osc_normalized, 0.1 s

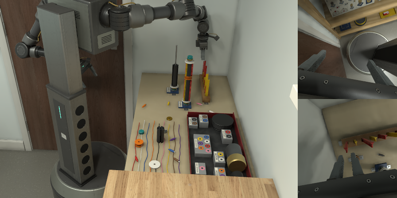R 666 -382 938, 5 -7 -100, -79 -61 1, 20. L 134 106 807, 30 -34 -89, -95 -18 -25, 110. Base. Camera -1005 -1365 1814, 64 55 -53, 66 -75 1

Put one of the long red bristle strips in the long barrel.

[0.001, -0.001, -0.002, 0.000, 0.000, 0.000, 0.64, 0.000, 0.000, 0.000, 0.000, 0.000, 0.000, -1.00, 0.000, 0.000, 0.000]
